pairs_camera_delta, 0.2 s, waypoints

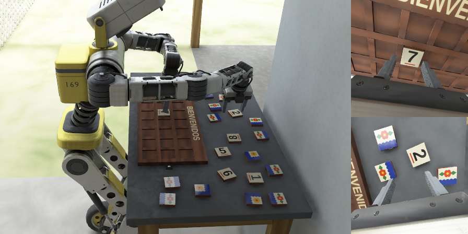R 243 -35 1625, -8 68 73, 98 -7 16, 70. L -46 -50 1645, -16 83 53, 8 55 -83, 58. Base. Camera 1740, 4 -84 -55

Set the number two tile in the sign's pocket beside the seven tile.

R: position x=+3 y=-5 z=+5 rotation rx=+0.6 ry=+7.9 rz=+5.3 | L: position x=+12 y=-32 z=+11 rotation rx=+0.1 ry=+0.5 rz=-0.8 grip=+12 | base forward=+0 left=+0 turn_left=+0.0
